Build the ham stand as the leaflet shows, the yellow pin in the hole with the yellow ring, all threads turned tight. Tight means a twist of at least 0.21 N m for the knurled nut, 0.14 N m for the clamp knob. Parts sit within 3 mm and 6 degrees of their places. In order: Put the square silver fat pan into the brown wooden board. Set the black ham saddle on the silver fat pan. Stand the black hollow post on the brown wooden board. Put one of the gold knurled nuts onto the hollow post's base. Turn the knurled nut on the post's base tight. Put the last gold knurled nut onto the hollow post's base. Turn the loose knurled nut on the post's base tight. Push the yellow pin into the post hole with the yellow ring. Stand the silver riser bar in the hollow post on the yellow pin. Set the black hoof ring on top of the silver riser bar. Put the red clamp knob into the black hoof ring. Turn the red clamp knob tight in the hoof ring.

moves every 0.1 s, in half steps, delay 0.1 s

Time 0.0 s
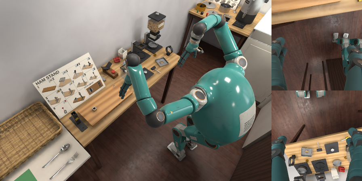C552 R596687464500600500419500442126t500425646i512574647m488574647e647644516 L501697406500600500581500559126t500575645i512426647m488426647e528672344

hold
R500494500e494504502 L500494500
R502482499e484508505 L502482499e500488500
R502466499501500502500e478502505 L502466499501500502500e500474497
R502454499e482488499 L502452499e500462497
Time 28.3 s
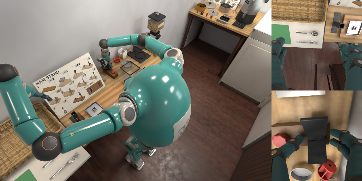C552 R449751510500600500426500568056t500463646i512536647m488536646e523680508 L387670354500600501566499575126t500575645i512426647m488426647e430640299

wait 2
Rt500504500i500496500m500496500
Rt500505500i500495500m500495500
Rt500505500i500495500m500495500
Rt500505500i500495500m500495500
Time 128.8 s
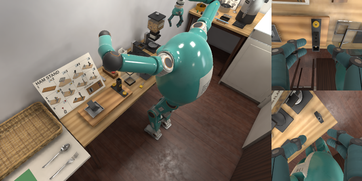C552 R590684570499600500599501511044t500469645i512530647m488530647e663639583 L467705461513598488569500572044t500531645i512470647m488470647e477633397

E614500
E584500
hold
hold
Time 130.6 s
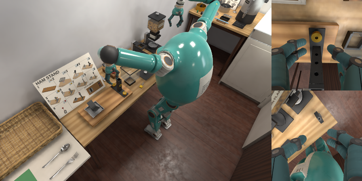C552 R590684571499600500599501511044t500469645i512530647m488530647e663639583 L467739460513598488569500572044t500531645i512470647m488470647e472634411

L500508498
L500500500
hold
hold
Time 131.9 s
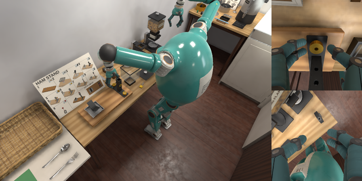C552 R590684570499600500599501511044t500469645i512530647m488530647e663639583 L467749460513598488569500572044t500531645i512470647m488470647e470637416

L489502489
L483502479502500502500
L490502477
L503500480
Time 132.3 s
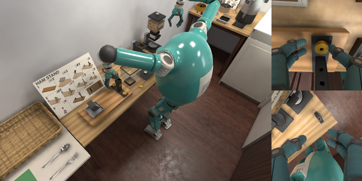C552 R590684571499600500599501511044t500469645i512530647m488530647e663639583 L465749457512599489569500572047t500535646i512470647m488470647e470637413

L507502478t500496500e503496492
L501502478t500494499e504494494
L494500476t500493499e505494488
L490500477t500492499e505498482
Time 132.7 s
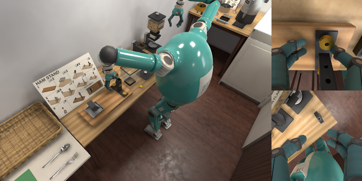C552 R590684571499600500599501511044t500469645i512530647m488530647e663639583 L466749453512599489569500572049t500536646i512470647m488470647e471636411

L483500479t500491499e503502484
L477502484t500490498e501506486
L472500494
L470498500t500494499
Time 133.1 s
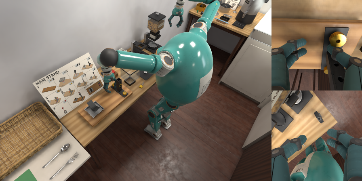C552 R590684570499600500599501511044t500469645i512530647m488530647e663639583 L463749448512599489569500572041t500529645i512470647m488470647e472637407

L472500508t500498500
L477500514t500502501
L483500517t500505501
L487500519t500506501
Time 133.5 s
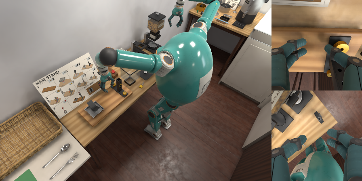C552 R590684571499600500599501511044t500469645i512530647m488530647e663639583 L457749450512599489569500572039t500526645i512470647m488470647e471637409

L493500522
L502500526t500506501
L510500525t500506501
L515500521t500507501
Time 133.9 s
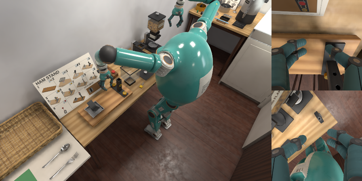C552 R590684570499600500599501511044t500469645i512530647m488530647e663639583 L456749455512599489569500572040t500527645i512470647m488470647e470637414

L521500515t500508501
L525500510t500509501
L528500504
L528502496t500506501
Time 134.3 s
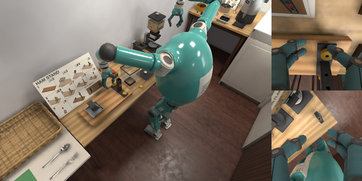C552 R590684571499600500599501511044t500469645i512530647m488530647e663639583 L459749459511599489569500573046t500533645i512470647m488470647e470636417

L523502490
L519500489t500499500
L515500487t500497500
L511500483t500496500
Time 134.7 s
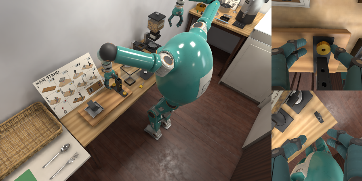C552 R590684570499600500599501511044t500469645i512530647m488530647e663639583 L464749456512599489569500572050t500537646i512470647m488470647e471635415

L507500480t500495500
L503500478t500494499
L495500478t500493499
L489500481t500492499
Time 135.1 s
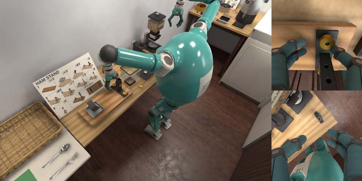C552 R590684571499600500599501511044t500469645i512530647m488530647e663639583 L466749453512599489569500572049t500536646i512470647m488470647e471635412

L483500481t500492499
L477500486t500491499
L471500492t500491498
L474500498t500496499
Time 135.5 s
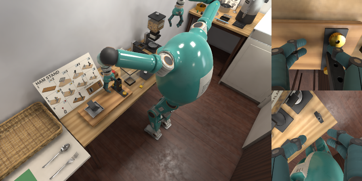C552 R590684570499600500599501511044t500469645i512530647m488530647e663639583 L462749448512599489569500572040t500528645i512470647m488470647e472636408

L474500506
L477500512t500502500
L481500517t500503501
L485500521t500504501
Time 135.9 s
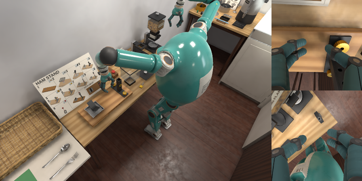C552 R590684570499600500599501511044t500469645i512530647m488530647e663639583 L457749450512599489569500572039t500527644i512470647m488470647e471636410

L494502524t500504501
L502502526t500505501
L510500523t500506501
L515500521t500507501
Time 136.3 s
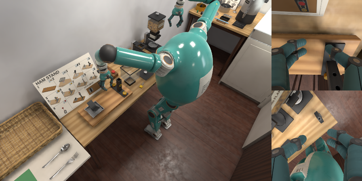C552 R590684570499600500599501511044t500469645i512530647m488530647e663639583 L456749455512599489569500572039t500527645i512470647m488470647e470637415

L521500515t500508501
L525500508t500508501
L526500502t500508501
L528502496
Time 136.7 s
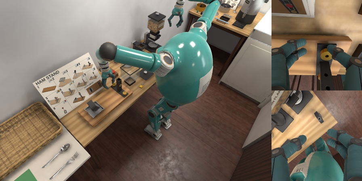C552 R590684571499600500599501511044t500469645i512530647m488530647e663639583 L459749459511599489569500573045t500533645i512470647m488470647e470636418

L523502490e501500488
L519500491t500499500
L520500503t500497500
L521500515t500496500
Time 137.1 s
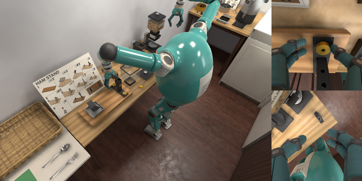C552 R590684570499600500599501511044t500469645i512530647m488530647e663639583 L464749457512599489569500573049t500536646i512470647m488470647e470635417

L515498513t500496500
L504498506
hold
hold
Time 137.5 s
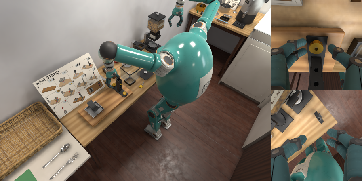C552 R590684571499600500599501511044t500469645i512530647m488530647e663639583 L467749460512599489569500572045t500532646i512470647m488470647e471635419

L489502491498500498500
L483502481
L491500479500500498500
L503500480t500499499
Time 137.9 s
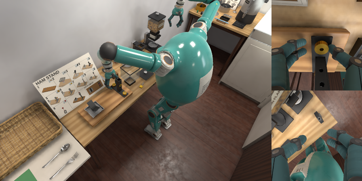C552 R590684571499600500599501511044t500469645i512530647m488530647e663639583 L465749457513598488569500572047t500535646i512470647m488470647e470635416

L505500478t500496499
L502500476t500494499
L496500476t500493499
L489500479t500492499
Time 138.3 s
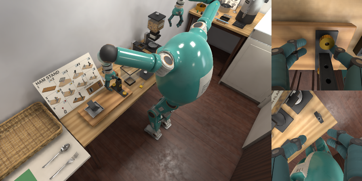C552 R590684571499600500599501511044t500469645i512530647m488530647e663639583 L466749452513598488569499572049t500536646i512470647m488470647e471635412

L483502481t500491498
L477500484t500490498
L471500492t500490498
L474500498t500497500
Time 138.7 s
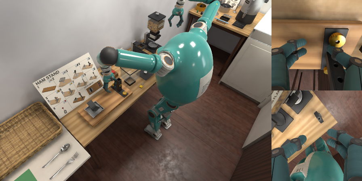C552 R590684570499600500599501511044t500469645i512530647m488530647e663639583 L463749449513598488569499572042t500529645i512470647m488470647e472636409

L474500506
L477500512t500503501
L483502515t500504501
L487502521t500504501
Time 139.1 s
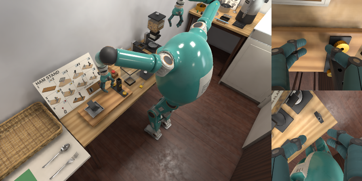C552 R590684570499600500599501511044t500469645i512530647m488530647e663639583 L457749450513598488569499572040t500527645i512470647m488470647e471637411

L496500524t500504501
L502500526t500505501
L510500523t500506501
L515500521t500507501
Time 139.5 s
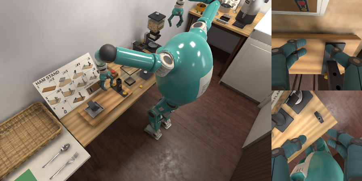C552 R590684570499600500599501511044t500469645i512530647m488530647e663639583 L456749455513598488569500572039t500527645i512470647m488470647e470637416

L521500517t500508501
L525500510t500509501
L526500502t500508501
L528502496t500506501
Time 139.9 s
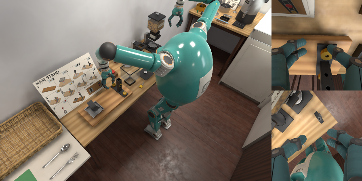C552 R590684571499600500599501511044t500469645i512530647m488530647e663639583 L459749459513599489569500573045t500533645i512470647m488470647e470636419

L526502492
L521500489t500499500
L515500485t500498500
L513500481t500496500
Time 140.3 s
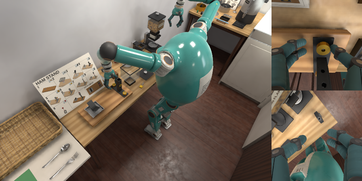C552 R590684570499600500599501511044t500469645i512530647m488530647e663639583 L464749457513598488569500572050t500537646i512470647m488470647e470635418

L507500480t500495500e502502476
L501500480t500494499e502502476
L495502478t500494499e503502478
L491500479t500493499e503504480
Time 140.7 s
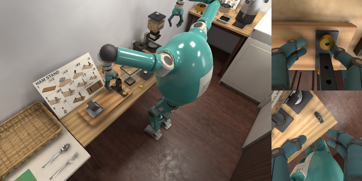C552 R590684571499600500599501511044t500469645i512530647m488530647e663639583 L466750453513598488569499572049t500536646i512470647m488470647e471635413

L485500479t500491499
L477500486t500491498
L471500492t500491498
L472500498
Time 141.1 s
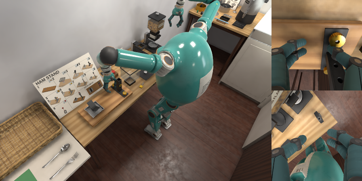C552 R590684570499600500599501511044t500469645i512530647m488530647e663639583 L463750449513598488569499572042t500530645i512470647m488470647e472636410

L474500506
L477502512t500501501
L481502517t500502501
L485500521t500503501
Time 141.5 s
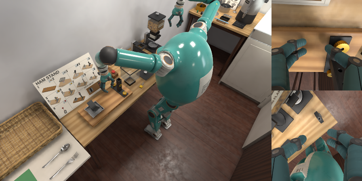C552 R590684570499600500599501511044t500469645i512530647m488530647e663639583 L457750450513598488569499572039t500526645i512470647m488470647e471637411

L495500522t500504501
L502500524t500505501
L510500523t500505501
L515500521t500507501
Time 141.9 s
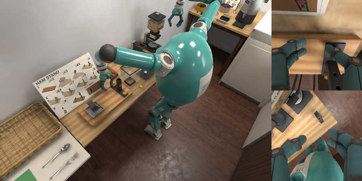C552 R590684570499600500599501511044t500469645i512530647m488530647e663639583 L456750455513598488569500572039t500526645i512470647m488470647e470637417

L521500517t500508501
L525500510t500509501
L526500504t500509501
L528500496t500507501
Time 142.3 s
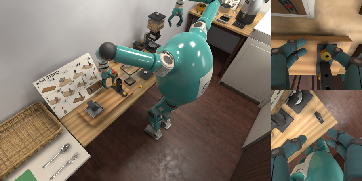C552 R590684571499600500599501511044t500469645i512530647m488530647e663639583 L459750459513599489569500573044t500532645i512470647m488470647e470636419

L525502490
L519502487
L515500485t500498500
L511500483t500496500
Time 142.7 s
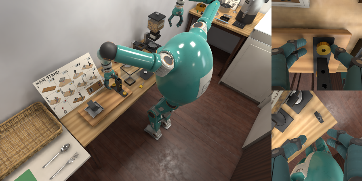C552 R590684570499600500599501511044t500469645i512530647m488530647e663639583 L464750457513598488569500572050t500537646i512470647m488470647e470635418

L507500482t500495500
L503500478t500494499
L495500478t500493499
L489500479t500493499
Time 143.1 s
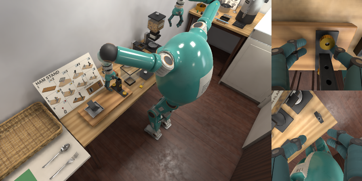C552 R590684571499600500599501511044t500469645i512530647m488530647e663639583 L466750453513598488569499572049t500536646i512470647m488470647e471635414

L483500481t500492499
L477500486t500491498
L471500492t500490498
L472500498t500495499
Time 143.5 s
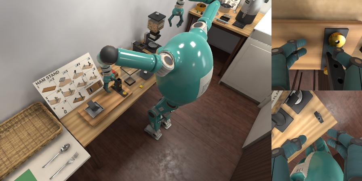C552 R590684570499600500599501511044t500469645i512530647m488530647e663639583 L463750449513598488569499572043t500530645i512470647m488470647e472635411

L472500506
L477500512
L481502517t500502501
L487502521t500503501
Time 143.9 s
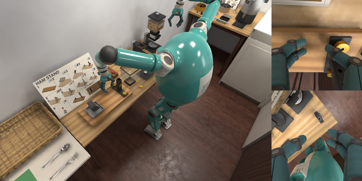C552 R590684570499600500599501511044t500469645i512530647m488530647e663639583 L457750450513598488569499572039t500526644i512470647m488470647e471636412

L495500522t500504501
L502500524t500505501
L510500523t500506501
L515500521t500507501
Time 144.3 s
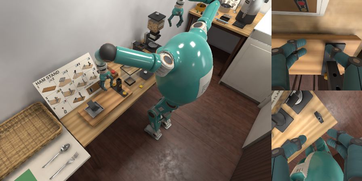C552 R590684570499600500599501511044t500469645i512530647m488530647e663639583 L456750455513598488569500572039t500527645i512470647m488470647e470636417

L521500517t500508501
L525500510t500508501
L526500502t500508501e500500498
L528502494
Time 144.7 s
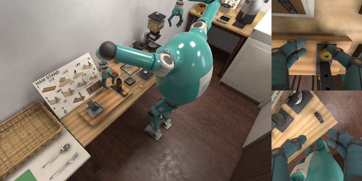C552 R590684571499600500599501511044t500469645i512530647m488530647e663639583 L460750459513599488569500573046t500534646i512470647m488470647e470636420

L525502490
L521500491t500499500
L520500503t500498500
L521500515t500497500
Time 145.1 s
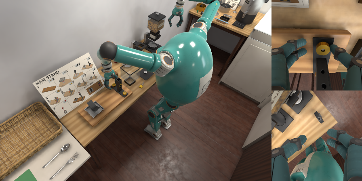C552 R590684570499600500599501511044t500469645i512530647m488530647e663639583 L464750457513598488569500572049t500536646i512470647m488470647e470635418

L513498513t500496500
L504500506
hold
hold
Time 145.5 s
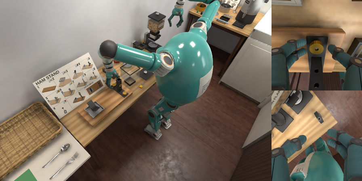C552 R590684571499600500599501511044t500469645i512530647m488530647e663639583 L467750459513598488569500572045t500532646i512470647m488470647e470635420

L489498491
L483498481
L491498479
L503500480
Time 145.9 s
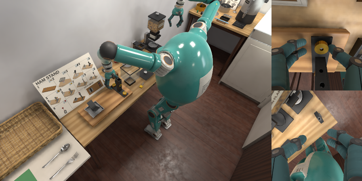C552 R590684571499600500599501511044t500469645i512530647m488530647e663639583 L465750457513598489569499572047t500535646i512470647m488470647e471635417

L505500478t500496499
L500500476t500494499
L496502476
L490502477t500492498
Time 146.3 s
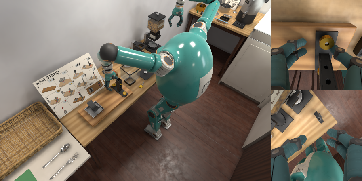C552 R590684571499600500599501511044t500469645i512530647m488530647e663639583 L466750453513598488569499572049t500536646i512470647m488470647e471635413

L483500479t500491498
L477500484t500490498
L471500492t500491498
L474500498t500496500
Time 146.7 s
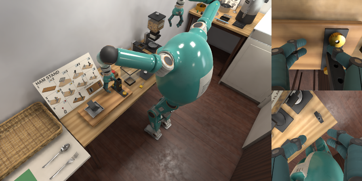C552 R590684570499600500599501511044t500469645i512530647m488530647e663639583 L463750449513598488569499572042t500529645i512470647m488470647e472635411

L474500506t500499500
L479500509t500502501
L483500515t500504501
L487500519t500504501
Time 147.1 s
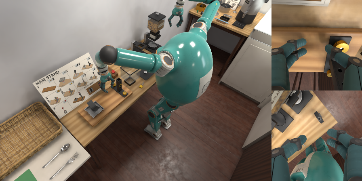C552 R590684571499600500599501511044t500469645i512530647m488530647e663639583 L457750450513598488569499572039t500527645i512470647m488470647e471636412

L493502522t500504501
L502502524t500505501
L508500524t500506501
L513500521t500507501
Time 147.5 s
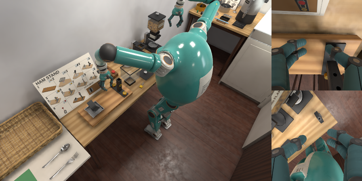C552 R590684570499600500599501511044t500469645i512530647m488530647e663639583 L456750455513598488569500572039t500526645i512470647m488470647e470636416

L521500517t500508501
L525500512t500509501
L526500504t500509501
L528500496t500507501
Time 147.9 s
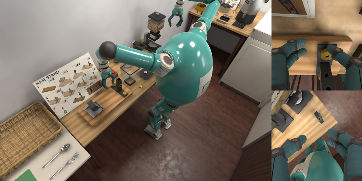C552 R590684571499600500599501511044t500469645i512530647m488530647e663639583 L459750459513599488569500573045t500532645i512470647m488470647e470636420

L526500492
L521502489t500499500
L515502487t500498500
L511500483t500496500
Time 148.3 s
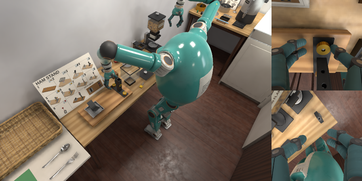C552 R590684570499600500599501511044t500469645i512530647m488530647e663639583 L464750457513598488569500572050t500537646i512470647m488470647e471635419

L507500482t500496500
L503500478t500494500
L497500478t500494499
L491500479t500493499
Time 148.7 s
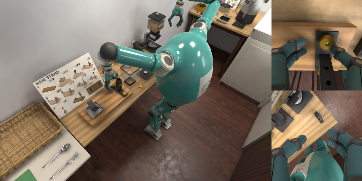C552 R590684571499600500599501511044t500469645i512530647m488530647e663639583 L466750453513598488569499572049t500537646i512470647m488470647e471634415

L485500481t500491499
L479500483500500502500t500491499
L473500490t500490498
L472500496t500495499
